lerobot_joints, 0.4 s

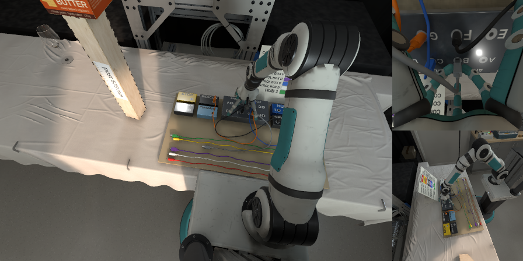R joints -5 43 101 -1 28 -30, 631 45 90, 14 0 -99, 81 57 11, 113, tips 0 -119 127, 112 -36 129, 10 9 143, -36 50 148, -11 -7 144. Torso joints 663. Base. Camera 5 198 870, 46 8 -88, 17 -99 0
{"j1.pos": -4.6, "j2.pos": 42.6, "j3.pos": 101.2, "j4.pos": -0.7, "j5.pos": 28.2, "j6.pos": -29.8, "grip.pos": 71, "thumb_x.pos": 0.0, "thumb_y.pos": -118.6, "thumb_z.pos": 126.6, "index_x.pos": 111.7, "index_y.pos": -36.0, "index_z.pos": 129.5, "middle_x.pos": 10.1, "middle_y.pos": 8.5, "middle_z.pos": 143.4, "ring_x.pos": -36.1, "ring_y.pos": 49.8, "ring_z.pos": 147.5, "little_x.pos": -11.3, "little_y.pos": -6.9, "little_z.pos": 143.7, "t1.pos": 662.6, "forward.pos": 0.0, "left.pos": 0.0, "turn_left.pos": 0.0}

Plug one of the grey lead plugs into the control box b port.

{"j1.pos": -4.6, "j2.pos": 42.0, "j3.pos": 101.6, "j4.pos": -0.7, "j5.pos": 28.5, "j6.pos": -29.7, "grip.pos": 62, "thumb_x.pos": 0.0, "thumb_y.pos": -118.3, "thumb_z.pos": 126.6, "index_x.pos": 111.7, "index_y.pos": -36.0, "index_z.pos": 129.5, "middle_x.pos": 0.3, "middle_y.pos": 0.7, "middle_z.pos": 136.8, "ring_x.pos": -36.0, "ring_y.pos": 49.5, "ring_z.pos": 147.5, "little_x.pos": -1.1, "little_y.pos": 0.6, "little_z.pos": 136.8, "t1.pos": 662.2, "forward.pos": 0.0, "left.pos": -0.1, "turn_left.pos": 0.0}
